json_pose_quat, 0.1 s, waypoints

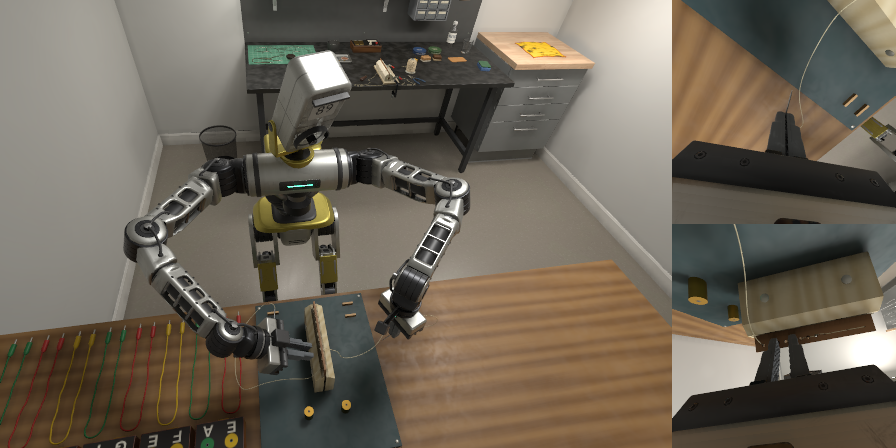R 534 -42 964, 1 82 -57, -100 1 -2, 14. L 519 183 963, 0 1 -100, -92 -38 0, 1. Base. Camera 915 -106 1808, -67 19 -72, 20 98 7
{"right": {"position": [0.534, -0.042, 0.964], "rotation": [0.332, -0.628, 0.627, 0.320], "gripper": 0.014}, "left": {"position": [0.519, 0.183, 0.963], "rotation": [0.003, -0.832, 0.555, 0.004], "gripper": 0.001}, "base": [0.000, 0.000, 0.000]}

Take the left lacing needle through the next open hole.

{"right": {"position": [0.533, -0.037, 0.961], "rotation": [0.328, -0.624, 0.633, 0.321]}, "left": {"position": [0.526, 0.151, 0.964], "rotation": [0.002, -0.789, 0.615, 0.002], "gripper": 0.000}}
